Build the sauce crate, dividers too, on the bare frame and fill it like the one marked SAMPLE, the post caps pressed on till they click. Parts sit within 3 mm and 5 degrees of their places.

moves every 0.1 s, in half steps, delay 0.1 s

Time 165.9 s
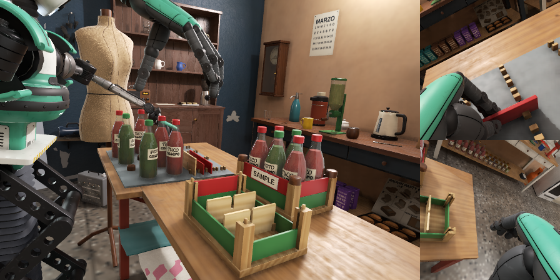C512 R488503364500600500600500495096t515488623i521606624m504606625r487607622l472604602e396474317 L459581594516597481412505452001t515464625i524448626m506446625r490460564l479461557e360498566

Li499503498r500500497l501499497
Lt501487495i499504497r500500497
Ll500500498
Lr500500497l500500498
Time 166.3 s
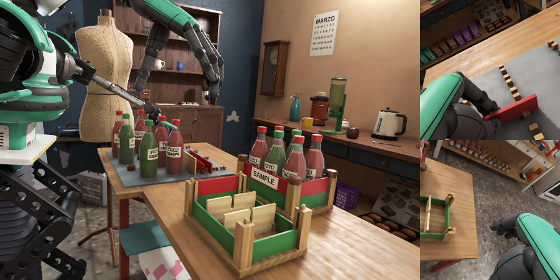C512 R488503364500600500600500496096t515488623i521606624m504606625r487607622l472604602e396474317 L459581594516597481412505452001t515462624i524446626m506445625r490460561l479460555e360498566

L500494500
L500472500t501489497i499507498m500505498r500499497l500499498
L500446500
L500424500
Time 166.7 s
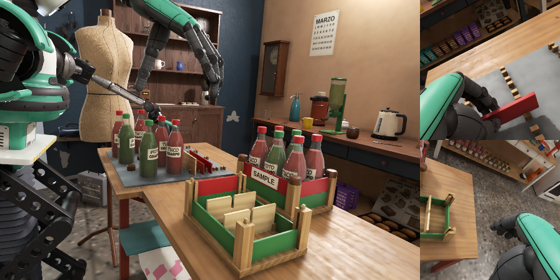C512 R489503364500600500600500496096t515488623i521606624m504606625r487607622l472604602e396474317 L459576594517597481412506452001t515462624i524446626m506445625r490459558l479459553e358497566

L500410500i498507497r500499498l500499498
L500404500
L500404500
L500404500r499499499
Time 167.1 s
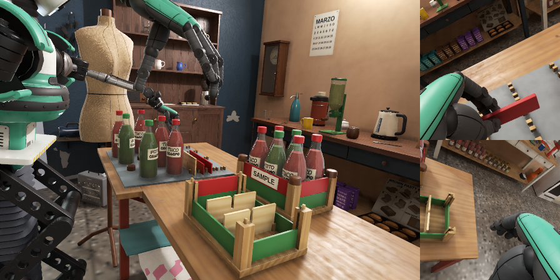C512 R488503364500600500600500495096t515488623i521606624m504606625r487607622l472604602e396474317 L459557594517597481412506452001t515462624i524446626m506445625r490458556l478458551e352494565

L500404500
L501406498
L500408500
L500422500
